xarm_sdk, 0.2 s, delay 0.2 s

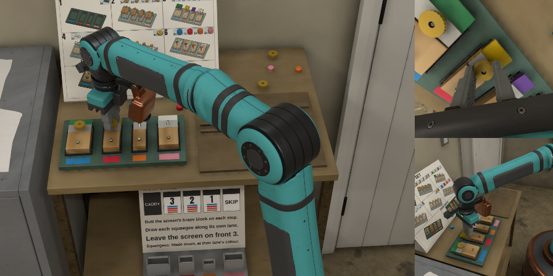R 694 242 51, 0 0 -100, 67 -74 0, 24. Camera -591 485 1211, 68 -26 -69, -37 -93 -1
arm.set_servo_cartesian([694.4, 242.3, 51.3, 179.9, -0.2, 42.1])
arm.set_gripper_position(187)

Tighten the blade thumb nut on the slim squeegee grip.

arm.set_servo_cartesian([694.4, 242.3, 49.8, 179.9, -0.1, 42.1])
arm.set_gripper_position(308)
